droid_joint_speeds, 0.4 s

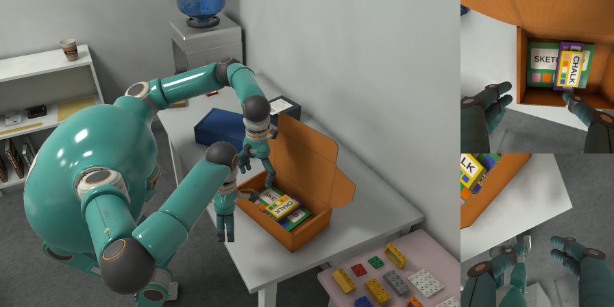R joints 130 94 -75 128 -67 94 -27, 403 -252 121, 0 0 -100, 1 -100 0, 42, tips 0 -30 146, 12 29 147, -12 29 146. L joints 138 35 -77 85 -73 95 32, 489 -55 126, 0 0 -100, 66 -75 0, 81, tips 0 50 145, 12 -48 146, -12 -48 146. Torso joints 303. Base. Camera 456 -877 855, -4 79 -62, 100 2 -4

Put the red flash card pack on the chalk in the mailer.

[0.00, 0.00, 0.00, 0.00, 0.00, 0.00, 0.00, 0.67, 0.000, 0.000, 0.000, 0.000, 0.000, 0.000, 0.000, 0.000, 0.000, -0.08, 0.79, 0.11, 1.12, 0.15, -0.08, 0.50, 0.35, 0.000, 0.000, 0.000, 0.000, 0.000, 0.000, 0.000, 0.000, 0.000, -0.002, 0.000, 0.000, 0.000]
